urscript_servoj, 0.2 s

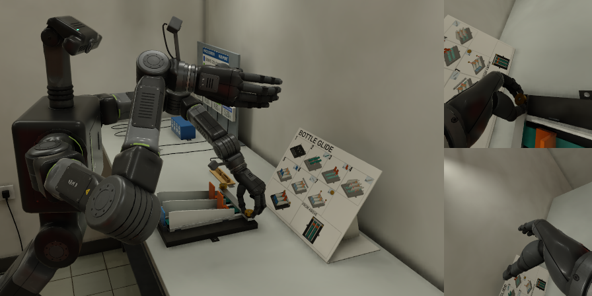R joints 96 59 -44 127 -134 91 -36, 472 -245 546, 83 54 -11, 54 -84 -8, 96, tips 15 -12 123, 21 106 124, 4 106 125, -13 107 122, -28 104 102. L joints 94 29 -110 92 70 -37 34, 532 42 57, 0 0 -100, -75 66 0, 20, tips 16 -27 124, 23 -63 126, 6 -61 125, -10 -42 56, -22 -41 51. Torso joints 317. Base. Camera 275 -1138 721, 13 93 -35, 99 -13 2
servoj([1.6770, 1.0244, -0.7750, 2.2136, -2.3394, 1.5892, -0.6258]) # right
rq_move(0) # right
set_thumb([0.015, -0.012, 0.123]) # right
set_index([0.021, 0.106, 0.124]) # right
set_middle([0.004, 0.106, 0.125]) # right
set_ring([-0.013, 0.107, 0.122]) # right
set_little([-0.028, 0.104, 0.102]) # right
servoj([1.6384, 0.5115, -1.9280, 1.6125, 1.2295, -0.6535, 0.5987]) # left
rq_move(201) # left
set_thumb([0.016, -0.027, 0.124]) # left
set_index([0.023, -0.063, 0.126]) # left
set_middle([0.006, -0.061, 0.125]) # left
set_ring([-0.010, -0.042, 0.056]) # left
set_little([-0.022, -0.041, 0.051]) # left
set_torso([0.317])
set_base([0.000, 0.000, 0.0000])

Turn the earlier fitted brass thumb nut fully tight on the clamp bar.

servoj([1.6836, 1.0210, -0.7732, 2.2100, -2.3360, 1.5939, -0.6291]) # right
servoj([1.6225, 0.5190, -1.9045, 1.5214, 1.6110, -0.5983, 0.0049]) # left
rq_move(241) # left
set_thumb([0.017, -0.049, 0.117]) # left
set_index([0.022, -0.047, 0.121]) # left
set_middle([0.006, -0.051, 0.120]) # left
set_ring([-0.011, -0.042, 0.056]) # left
set_little([-0.021, -0.041, 0.052]) # left
set_torso([0.315])
set_base([0.000, 0.000, -0.0001])
